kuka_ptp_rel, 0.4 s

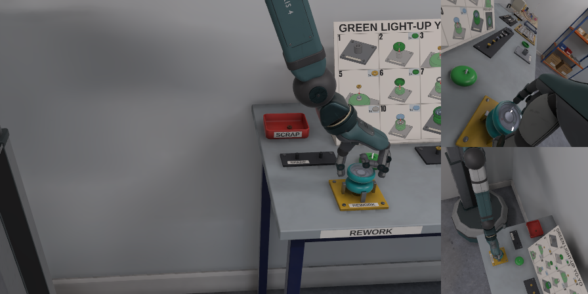R joints 9 93 66 -17 8, 674 -77 64, 3 8 -100, 96 -27 1, 44, tips 15 6 124, 15 87 125, 7 43 73. Torso joints 938. Camera 263 -808 627, 14 83 -53, 98 -17 -2

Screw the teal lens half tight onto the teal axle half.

PTP_REL {A1 -1.00, A2 -0.16, A3 -0.55, A4 0.89, A5 -15.69}
GRIP(43.4)
